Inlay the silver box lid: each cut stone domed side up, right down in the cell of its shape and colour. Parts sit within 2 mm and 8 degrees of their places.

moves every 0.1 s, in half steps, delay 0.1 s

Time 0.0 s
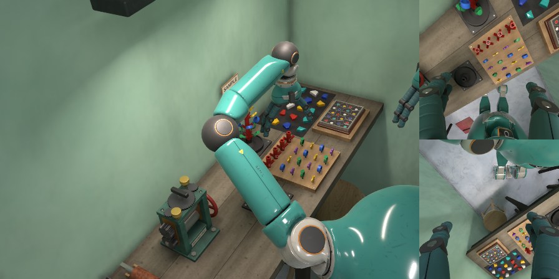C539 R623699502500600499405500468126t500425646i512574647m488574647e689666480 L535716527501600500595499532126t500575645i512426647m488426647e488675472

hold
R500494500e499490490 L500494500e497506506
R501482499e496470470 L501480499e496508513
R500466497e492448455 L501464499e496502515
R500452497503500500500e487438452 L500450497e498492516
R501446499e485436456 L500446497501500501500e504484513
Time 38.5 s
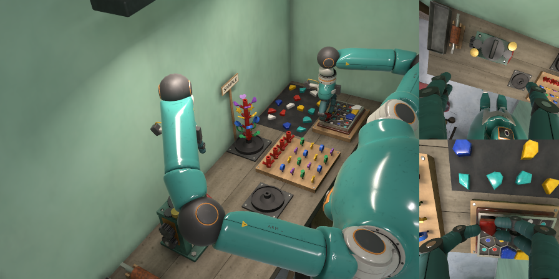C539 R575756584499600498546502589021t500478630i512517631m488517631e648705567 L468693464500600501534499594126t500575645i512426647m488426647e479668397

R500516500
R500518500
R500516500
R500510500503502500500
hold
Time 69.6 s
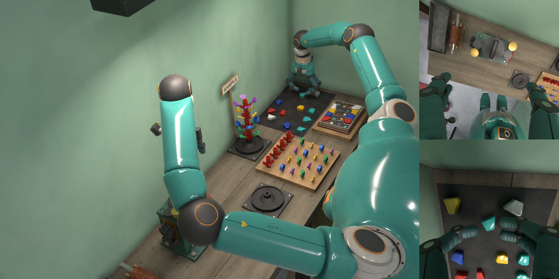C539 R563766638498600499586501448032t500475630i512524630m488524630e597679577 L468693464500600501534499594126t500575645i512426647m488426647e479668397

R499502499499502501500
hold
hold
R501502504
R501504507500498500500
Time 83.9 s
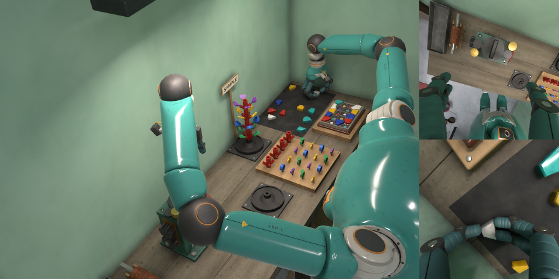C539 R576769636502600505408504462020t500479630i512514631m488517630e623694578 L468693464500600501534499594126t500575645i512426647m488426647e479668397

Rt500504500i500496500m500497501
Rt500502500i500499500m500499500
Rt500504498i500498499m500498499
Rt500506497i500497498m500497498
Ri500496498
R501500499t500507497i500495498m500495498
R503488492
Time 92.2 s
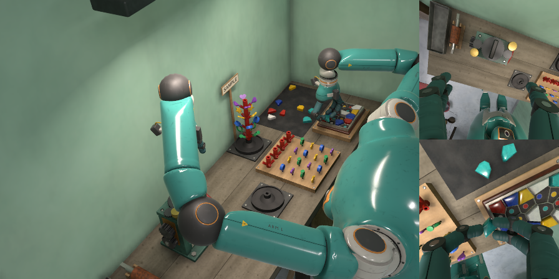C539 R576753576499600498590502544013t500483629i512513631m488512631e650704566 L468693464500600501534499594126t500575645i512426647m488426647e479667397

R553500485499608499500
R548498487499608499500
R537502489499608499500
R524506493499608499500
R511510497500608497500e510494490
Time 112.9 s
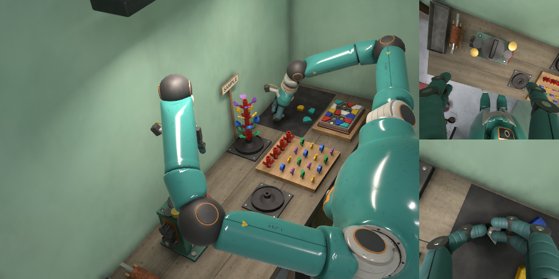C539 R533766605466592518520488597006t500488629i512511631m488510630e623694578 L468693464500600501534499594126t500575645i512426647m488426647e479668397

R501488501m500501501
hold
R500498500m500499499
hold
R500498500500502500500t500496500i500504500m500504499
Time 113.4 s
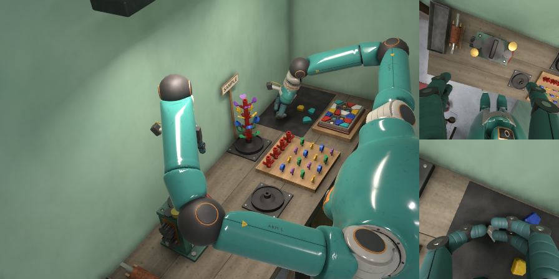C539 R534764606466592518520488597006t500488629i512511631m488512631e625695578 L468693464500600501534499594126t500575645i512426647m488426647e479667397

R501494501493512496500t500489501i500511500m500510500
R503490503483526488500i500510500m500510500
R508498506471546478500t500494500
R513508507465560470500
R510512507474552473500
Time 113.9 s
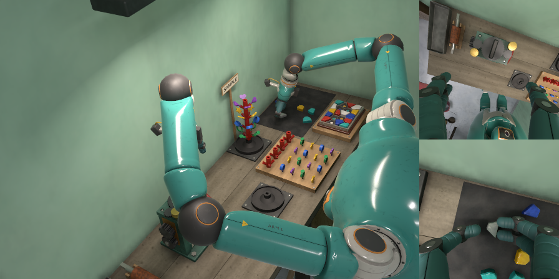C539 R536763606478597511538498593026t500478630i512521631m488520631e618690579 L468693464500600501534499594126t500575645i512426647m488426647e479667397

R506514506483536480500
R504512501493520490500
hold
hold
hold
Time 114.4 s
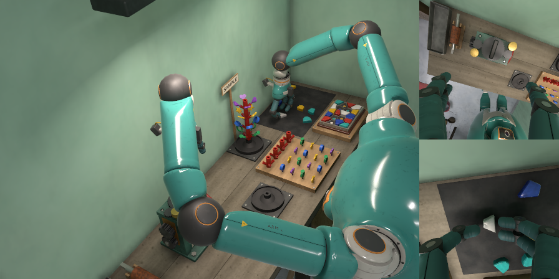C539 R538766607495600501563502577027t500478630i512522631m488522631e602677577 L468693464500600501534499594126t500575645i512426647m488426647e479667397

R500510500t500506500i500496500m500496500e493502501
R500518500i500495500m500495500e487502501
R500514500t500505500i500495500m500495500e492500500
Rt500503500i500495500m500495500e497500500
R500498500t500499500i500495500m500495500
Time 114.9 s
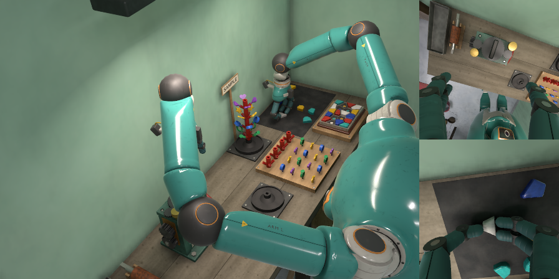C539 R538769607495600501563502577018t500483630i512518631m488518631e600677577 L468693464500600501534499594126t500575645i512426647m488426647e479668397

Rt500497500i500495500m500501500
Ri500495500m500501500
Rt500501499i500500499m500499499
Rt500504498i500499499m500496499
Rt500506497i500498498m500495498
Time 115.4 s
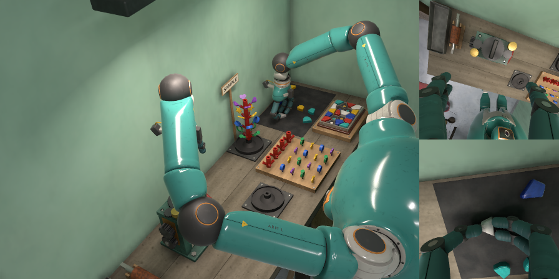C539 R538768607495600501563502577017t500481630i512512631m488516631e601677577 L468693464500600501534499594126t500575645i512426647m488426647e479668397

Ri500496498m500495498
Rt500505498
R500498500499502499500t500506498
R507486496497516500500
R516472487497536500500t500506497
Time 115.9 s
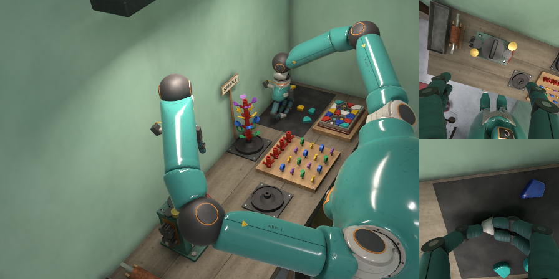C539 R538768607496600501564502577015t500482630i512513630m488515630e600677577 L468693464500600501534499594126t500575645i512426647m488426647e479668397

R530456479497564500500e578554511
R540446472496586499500e585568507
R547446468496600499500e578564500
R551454467496608499500e564550494
R550470465496608499500
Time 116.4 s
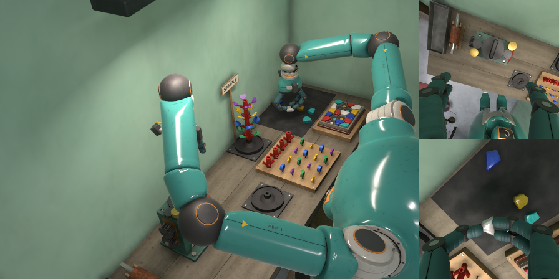C539 R546757601497600500597503525015t500482630i512513630m488515631e619691579 L468693464500600501534499594126t500575645i512426647m488426647e479668397

R550490465496608496500
R549498467496608496500
R549502467496610496500
R549502467497610497500
R550500465499610496500e544514479
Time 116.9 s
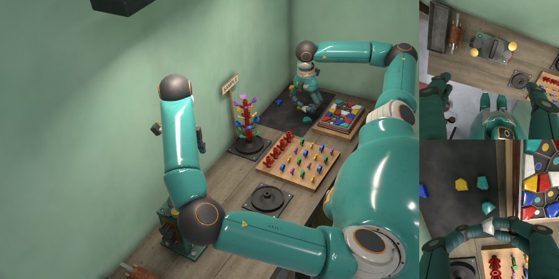C539 R560753592499600498573499432015t500482630i512513630m488515631e633700575 L468693464500600501534499594126t500575645i512426647m488426647e479668397

R550500465499610496500
R550504465499608496500
R549510467500606494500
R547514468500604494500
R537512475500582494500
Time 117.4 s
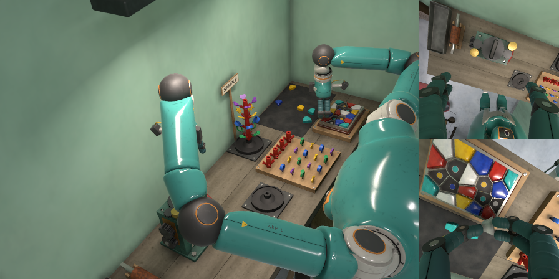C539 R573754583501600497481497402015t500482630i512513630m488515631e645706569 L468693464500600501534499594126t500575645i512426647m488426647e479668397

R524510482499554496500
R511506492499528499500
R503502497
hold
hold
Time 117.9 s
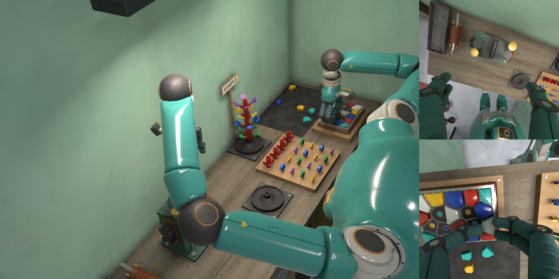C539 R579756579502600495440498420015t500482630i512513630m488515631e650708565 L468693464500600501534499594126t500575645i512426647m488426647e479668397

R500508500500502500500
R499516501500506500500
R499518501
R500516500
R500510500
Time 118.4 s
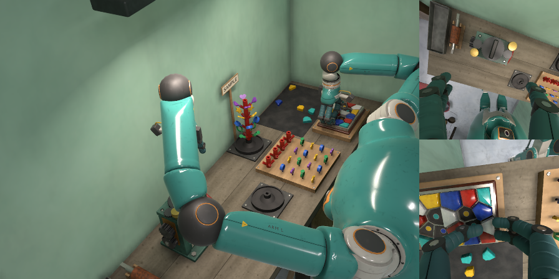C539 R579759579502600495438498421015t500482630i512513630m488515631e650708565 L468693464500600501534499594126t500575645i512426647m488426647e479668397

hold
hold
R500500500t500505497i500497499m500496498
Rt500502499i500499499m500499499
Rt500499500i500501500m500501500
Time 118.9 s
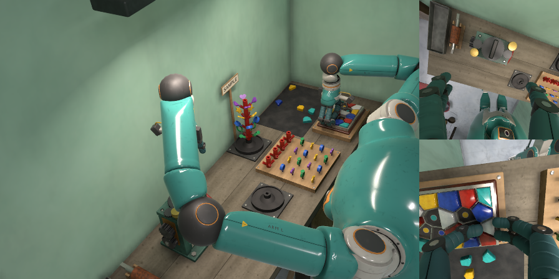C539 R579760579502600495438498421015t500482630i512513631m488515631e650709565 L468693464500600501534499594126t500575645i512426647m488426647e479668397

Rt500497500i500502500m500502500
Rt500496500i500504500m500504500
Ri500506500m500504500
R500498500t500499500
Rm500502500
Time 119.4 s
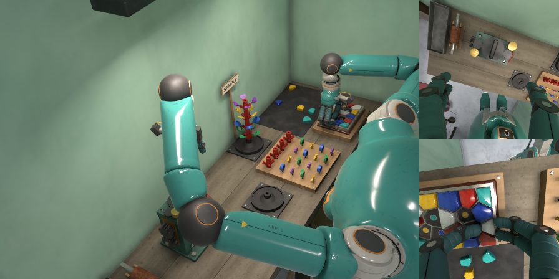C539 R579760579502600495438498421022t500478630i512517631m488518630e650709565 L468693464500600501534499594126t500575645i512426647m488426647e479668397

R500496500t500496500i500506500m500506500
R500488503
R494484517500504500500
R484488541501510501500i500502500
R475496563503516503500e469480522
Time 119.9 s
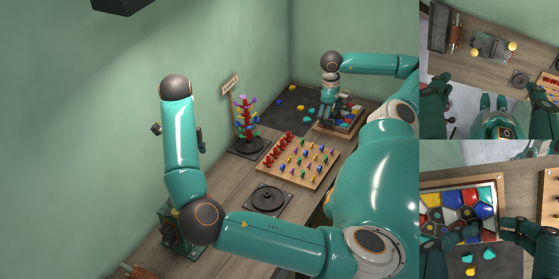C539 R579758580502600495437498422032t500475630i512524631m488524631e650708566 L468693464500600501534499594126t500575645i512426647m488426647e479668397

R471504579504520501500
R469518586504520501500
R466538586503520503500
R471542573504518504500
R479534553504512504500
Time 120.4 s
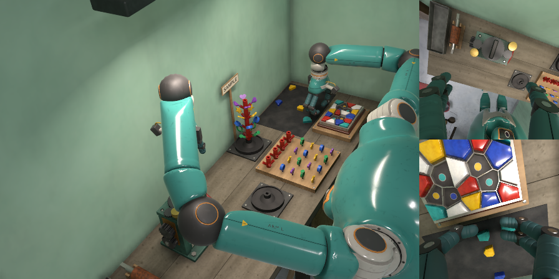C539 R570761601500600497425498434033t500474630i512525631m488525631e639703572 L468693464500600501534499594126t500575645i512426647m488426647e479667397

R488522531503508503500
R496510513
hold
hold
hold
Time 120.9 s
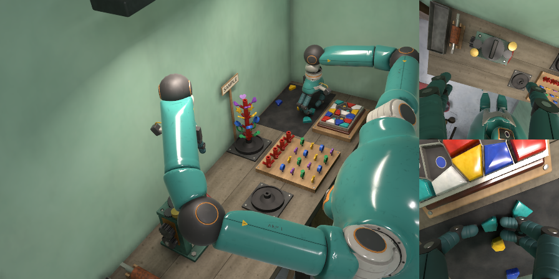C539 R567766609498600498420497439033t500474630i512525631m488525631e634703575 L468693464500600501534499594126t500575645i512426647m488426647e479667397

hold
R499510499t500505500i500497500m500497500
R499518499t500506500i500495500m500495500
Ri500495500m500495500
R499502501t500503500i500495500m500495500
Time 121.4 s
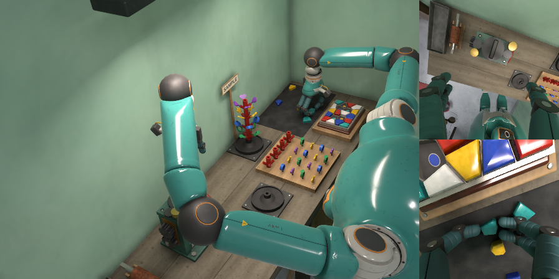C539 R567769608498600498421497439026t500479630i512521631m488522631e634703575 L468693464500600501534499594126t500575645i512426647m488426647e479667397

Ri500495500m500495500
Rt500502500i500495500m500495500
Rt500499499i500499500m500499500
Rt500501497i500498498m500499498
Rt500504497i500497498m500497498
Ri500497498
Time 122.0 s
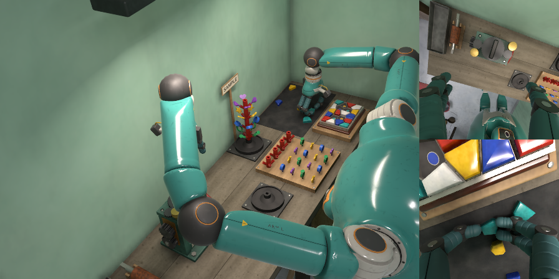C539 R567769609498600498421497439021t500479629i512518631m488518631e634703575 L468693464500600501534499594126t500575645i512426647m488426647e479667397

Rt500506498i500496498m500496498
Ri500495498
R504492496
R510478487
R519462471
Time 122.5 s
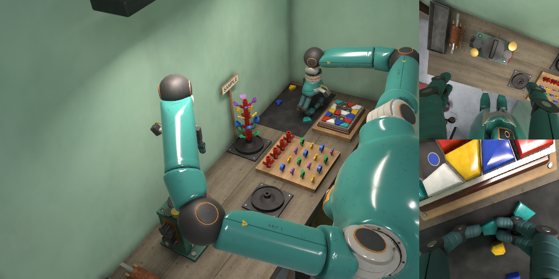C539 R567768608498600498421497439021t500480629i512518631m488518630e635703575 L468693464500600501534499594126t500575645i512426647m488426647e479667397

R530448454
R538444444
R539448440
R539466440
R538488441
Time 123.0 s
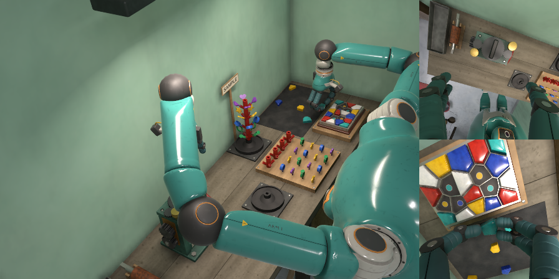C539 R575755596498600499421498439021t500480630i512518631m488518630e646706569 L468693464500600501534499594126t500575645i512426647m488426647e479667397

R533506448499502499500
R523516464
R513514482
R504508493
hold
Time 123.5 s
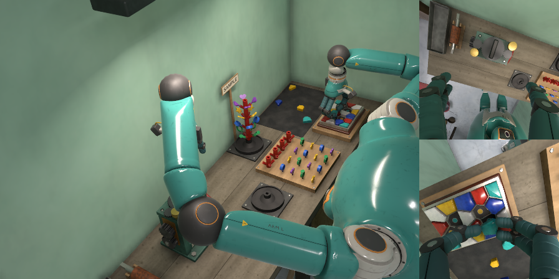C539 R583756585498600499420498440021t500480630i512518631m488518630e654709562 L468693464500600501534499594126t500575645i512426647m488426647e479667397

hold
hold
R500508500497498500500
R500514500
R501512501500498500500
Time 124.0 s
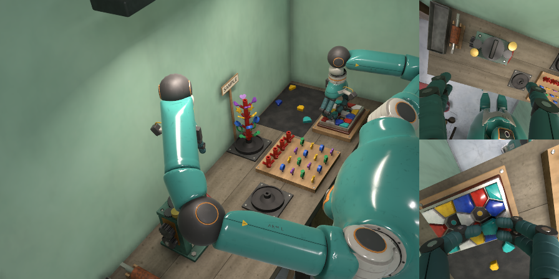C539 R583757584498600497421497439021t500480630i512518631m488518630e654710562 L468693464500600501534499594126t500575645i512426647m488426647e479667397

R501506501
R500502500
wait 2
R500502500t500503499i500497499m500498499
Rt500499500i500499500m500499500
R500500500t500498500i500502500m500502500
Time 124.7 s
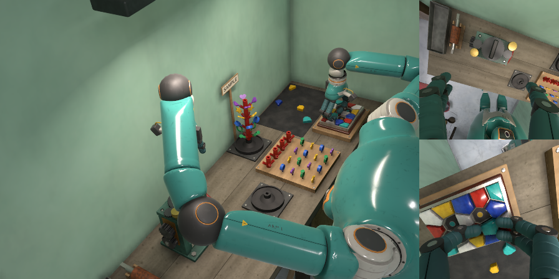C539 R583759584498600498421497439021t500479630i512518631m488518630e654710562 L468693464500600501534499594126t500575645i512426647m488426647e479667397

Rt500497500i500503500m500503500
Rt500496500i500506500m500505500
Rt500498500
Ri500503500
hold
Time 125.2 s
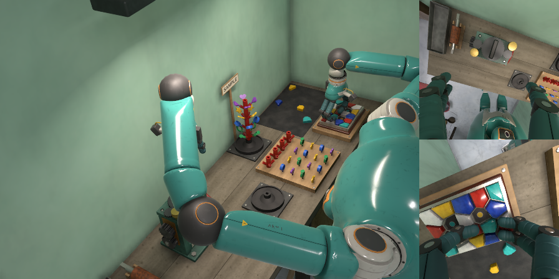C539 R583759584498600498421497439029t500476630i512522631m488522630e654710562 L468693464500600501534499594126t500575645i512426647m488426647e479667397

R497498503t500507500i500495500m500496500
R487494513501496501500t500512500i500488500m500488500
R474490525503490503500t500503499i500498499m500499499
R453488546507484504500t500500499i500498500m500498500
R434486564510478507500t500501500i500495500m500495500
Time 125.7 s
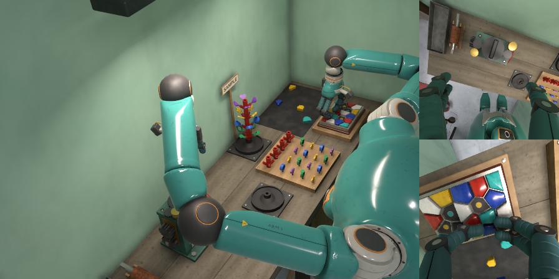C539 R579757588497600499424497435017t500483629i512517631m488517630e652709564 L468693464500600501534499594126t500575645i512426647m488426647e479667397

R425490575511476509500t500502500i500495500m500496500
R423496578513474507500t500504500i500495500m500495500
R423500578515474507500t500504500m500497500
R423500578515474507500t500501500i500499500m500500501
R423504578515474507500t500501499i500498499m500498499
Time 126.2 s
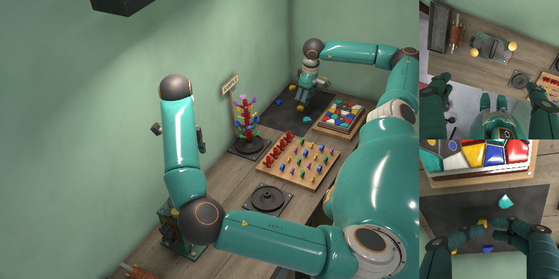C539 R559756609489599509441501419009t500486629i512512631m488512631e636703574 L468693464500600501534499594126t500575645i512426647m488426647e479667397

R423508575515476507500t500502500i500499500m500499500
R430522568514478506500t500501499i500499499m500498499e425440514
R437534561513478504500t500503499i500497499m500497499e409412504
R448536553510482504500t500501500i500500501m500500501
R460526542510488504500t500500501i500501501m500501501
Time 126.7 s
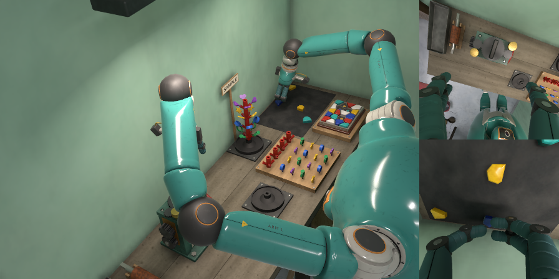C539 R540761628482597517459508409004t500488628i512510630m488510630e614687579 L468693464500600500534500594126t500575645i512426647m488426647e479668397

R477520528508492503500
R490512513i500501500
hold
hold
hold
hold
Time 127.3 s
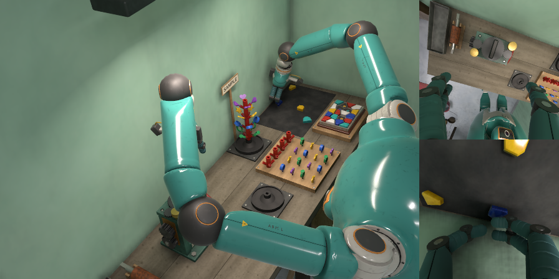C539 R535764633479596521463512408006t500488629i512511631m488511631e599677577 L468693464500600501534499594126t500575645i512426647m488426647e479668397

R500510500
R501518499
R504514496
R510504493
R520500492
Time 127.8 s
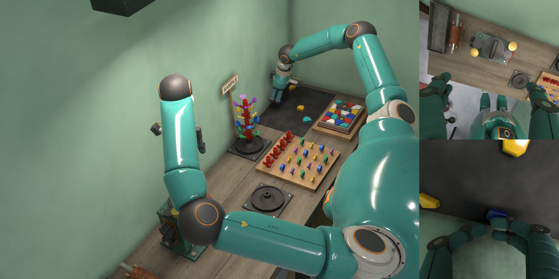C539 R536766632479596521463512408006t500488629i512510630m488511631e598677577 L468693464500600501534499594126t500575645i512426647m488426647e479668397

R526502489
R527502485497500500500
R523500486499502499500e568566509
R513492493
R504484499i500501501
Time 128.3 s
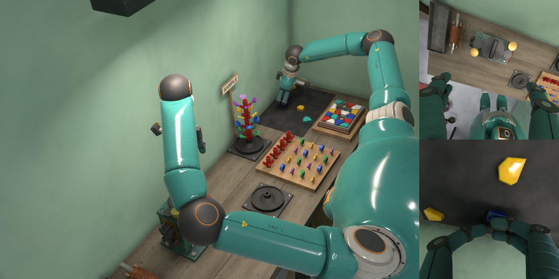C539 R541766629479596520463511408006t500488629i512511630m488511631e613687579 L468693464500600501534499594126t500575645i512426647m488426647e479668397

hold
R500496500
hold
hold
R501490499494512500500t500496500i500504500m500504500
R501482496489526500500t500488501i500512500m500512500
